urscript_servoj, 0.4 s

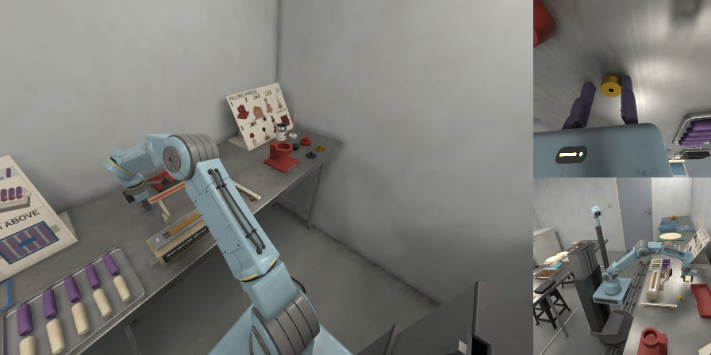R joints 10 46 28 75 -44 75 -87, 669 57 14, 0 -1 -100, -100 6 0, 40. Torso joints 400. Base. Camera -2 121 550, 53 -58 -62, -74 -68 0
servoj([0.1731, 0.8109, 0.4919, 1.3118, -0.7659, 1.3110, -1.5150])
rq_move(114)
set_torso([0.400])
set_base([0.000, 0.000, 0.0000])

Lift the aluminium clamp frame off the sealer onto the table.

servoj([0.1689, 0.7501, 0.4932, 1.2585, -0.7713, 1.4389, -1.5901])
set_base([0.000, 0.000, -0.0001])
